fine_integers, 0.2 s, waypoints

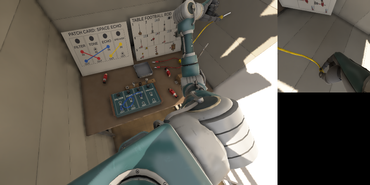R 402 -666 1112, -64 -75 -19, 76 -65 -1, 1, tips 16 36 124, 16 59 125, 6 45 63, -10 43 56, -22 42 51. Head -30 63. Camera 107 -37 1398, 39 -22 -89, -50 -87 0
40179,-66623,111203,18873,8816,-15664,71,1590,3627,12431,1571,5906,12493,641,4490,6284,-1029,4271,5627,-2179,4158,5081,-5218,10982

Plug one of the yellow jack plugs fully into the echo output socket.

40709,-65732,114203,17423,9968,-14845,49,1795,5031,11910,1827,4333,11905,637,4496,6281,-1043,4297,5621,-2135,4160,5069,-5210,10980
